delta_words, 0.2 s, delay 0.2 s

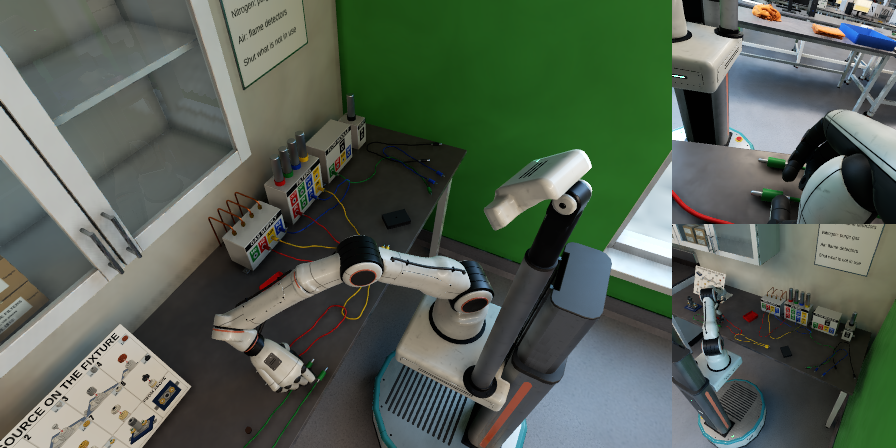R -181 1188 502, 28 93 26, 67 0 -74, 9, tips 25 45 154, 25 89 157, 9 62 105, -14 57 93, -30 55 84. Base. Camera 2049, -5 73 68, 100 7 0

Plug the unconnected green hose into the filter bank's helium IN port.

R right 5 down 27 away 1 tipaway 0 close 1t499499500i500499500m500500501r500500500l501500500 B500500500
